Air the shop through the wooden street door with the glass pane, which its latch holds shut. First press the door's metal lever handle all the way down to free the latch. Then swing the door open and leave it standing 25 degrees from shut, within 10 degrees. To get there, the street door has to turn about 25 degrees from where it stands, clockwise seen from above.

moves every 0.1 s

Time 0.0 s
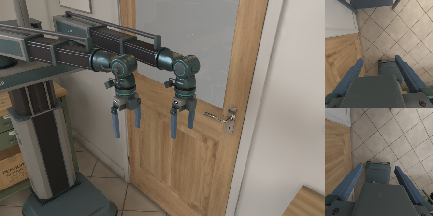C530 R470636440500600499430500429080e447573452 L519637441501600500430500428080e501573460

R499498500 L499498501500500500476
R498498497499500499500 L501498504501500498500
R496498492497500497500 L503498511502501496500
R493497483494500494500 L508497523504502492500
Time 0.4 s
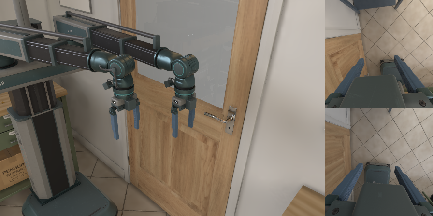C530 R469636438502600497430500429080e446573452 L520637443503600501430503429075e500573461

R490496473491501491500 L514495536506502487500
R488494467489501489500 L517492543508503484500
R487492465488501489500 L517489545509503483500
R487490465488501489500 L517486543509503483500
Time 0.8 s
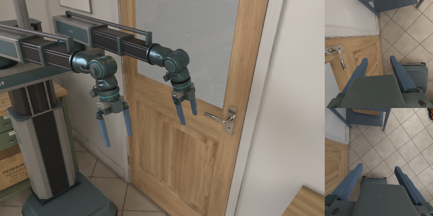C530 R464634423518596480429499430080e433573449 L528633463528595513431530434056e493573471

R488488465488500489500 L517484542509504483500
R487486466488500489500 L517481541509503484500
R486483467488501488500 L515479541509503483500
R485481467488501488500 L514476540509503483500
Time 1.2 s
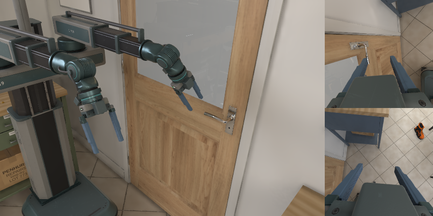C530 R459628408534587464428499430080e419573446 L535626481551583523438554443056e485573482

R484480468488501489500 L512474538509503483500
R483478469488501489500 L511471537509503483500
R482476470488501488500 L510469536509503483500
R482476472489501489500 L508469533508503484500
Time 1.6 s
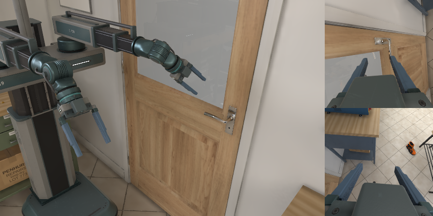C530 R452620396546574451427500431080e405573443 L540615495569566529450573453056e478573493

R483476474490500490500 L505470530508503485500
R485479479491500492500 L503473525507503487500
R487482484492501493500 L502477519505502490500
R490486489495501495500 L501483514504501492500
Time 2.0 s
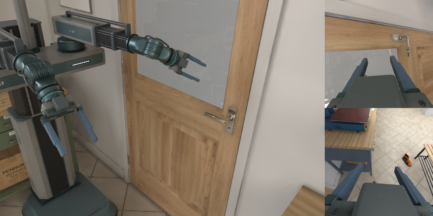C530 R446611385555560442427500432080e395573440 L542604506582548532464586464056e472573502

R493490493497500497500 L500488509503501495500
R496494497498500498500 L499493505
L499496502500500499500
R499498501
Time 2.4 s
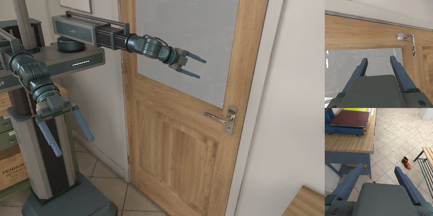C530 R444610384556557440427500432080e393573440 L542602508584544532467588466056e470573504

hold
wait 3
R498498502 L498498502
hold
hold
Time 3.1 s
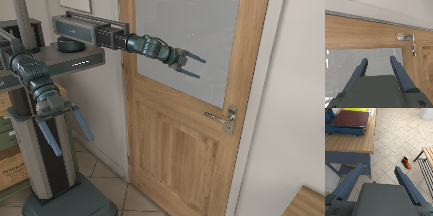C530 R444610384556557440427500432080e393573440 L542601508584544532467588466056e470573504

L499498501500500500500
hold
R499499501
R499501501 L499501501
R499505501e500507500 L499506501e500507500
R499511501e500513500 L499511501e500513500
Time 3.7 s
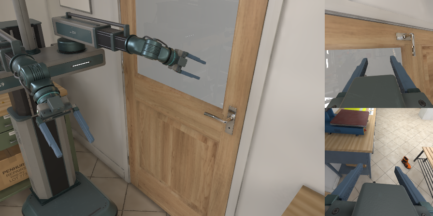C530 R444612384556557440427500432080e393575440 L542603508584544532467588466056e470575504

R499516501e500517500 L499515501e500517500
R499520501e501520500 L499519501e500520500
R499523501e501522499 L499524501e501522500
R499526501e502522498 L499526501e502522500
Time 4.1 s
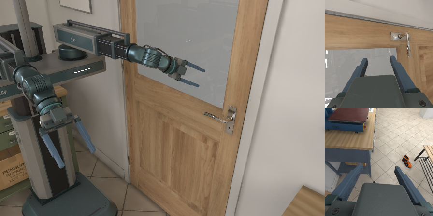C530 R444621384556558441427500432080e393583440 L542613508583545532466587465056e470583504

R499525501e501522499 L499525501e501522500
R499524501e501522499 L498524501e501522500
R499523501e500522500 L498523501e500522500
R499523501e501522499 L499523501e501522499
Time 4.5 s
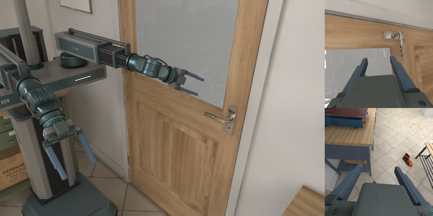C530 R444632384555559441427500432080e393593440 L542623508583546532466587465056e470593504

R499523500e500522499 L499523500e501522499
R499523500e500522500 L499523500e501522499
R499523501e500522500 L499522501e500522500
R499522501e500522500 L499522501e500522500
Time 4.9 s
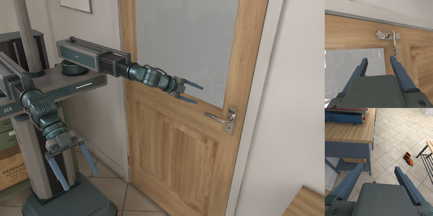C530 R444640384555559441427500432080e393603440 L542632508583546532466587465056e470603504

R499523501e500522500 L499524501e501522500
R499523501e500522500 L499523501e501522500
R499523501e500522500 L499523501e501522500
R499523501e500522500 L499523501e500522500
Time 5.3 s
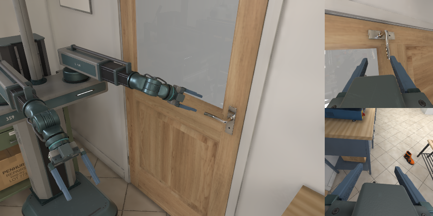C530 R444652384555559441427500432080e393613440 L542644508583546532466587465056e470613504

R499523501e500522500 L499522501e500522499
R499523501e500522500 L499522501e500522499
R499523501e501522500 L499523500e501522499
R499522500e500522500 L499523500e500522499
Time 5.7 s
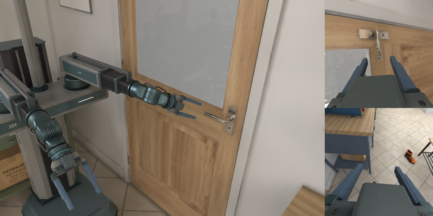C530 R444662384555559441427500432080e393623440 L542653508583546532466587465056e470623504

R499519500e499522501 L499519501e499522499
R499515501e498520502 L499514501e499520499
R499509501e499512501 L499509501e499512499
Re500505500 Le500505500
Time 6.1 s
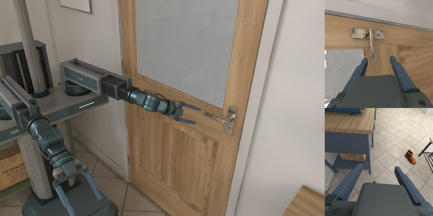C530 R444668384556557440427500432080e393631440 L542660508584544532467588466056e470631504

R499499501
hold
hold
L503499502498499499500
L507500504496498499500
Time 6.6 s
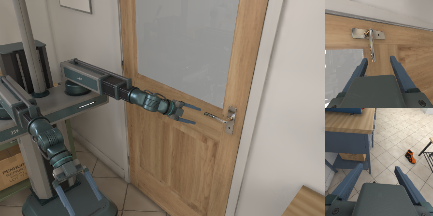C530 R444668384556557440427500432080e393631440 L542659508584544532467588464056e470631504

L514501508
L521503511498499501500
L527506514497499503500
L530508515497500504500
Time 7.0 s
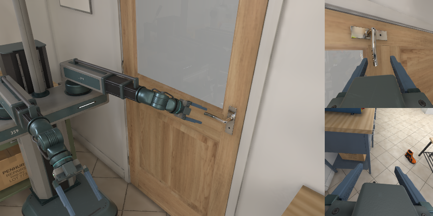C530 R444668384556557440427500432080e393631440 L551661512582547532466585460056e479631508

L526508514497500504500
L520508512497499504500
L515507510497499504500
L511506508498500503500
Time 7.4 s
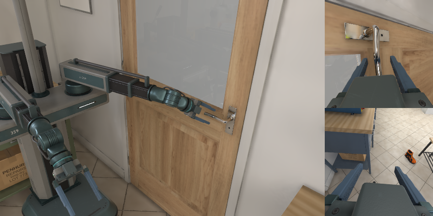C530 R444668384556557440427500432080e393631440 L561666518578554530461581456056e490631512

L506504505499500502500
L503502503499500501500
hold
hold
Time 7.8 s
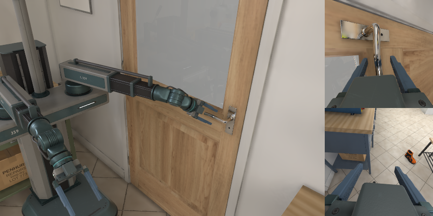C530 R444668384556557440427500432080e393632440 L563667519577556530460579455056e493632514

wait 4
L500498500
hold
hold
hold
L499499500500499500460
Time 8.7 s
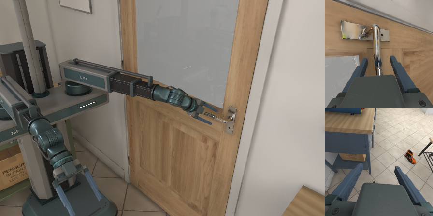C530 R444668384556557440427500432080e393632440 L564667519577556530460579455056e493632513

L499499500499499501460
L499500501499499500460
L498499501499499500500
L499499501499499500460
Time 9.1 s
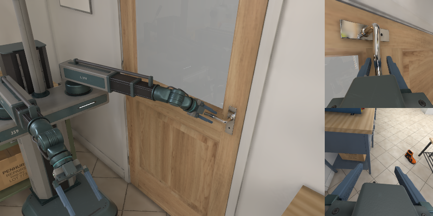C530 R444668384556557440427500432080e393632440 L563668519577557530460579453030e494632513

L499500501499499501469
L499503501498497502500
L499505500496494502500
L499509500493491504500
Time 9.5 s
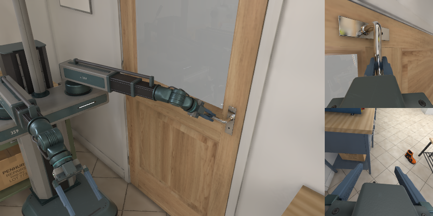C530 R444668384556557440427500432080e393632440 L563669520574559532461577449016e495632512

L499514499491488506500
L500516498490486507500
L502516497490486507500
L503516496491487507500
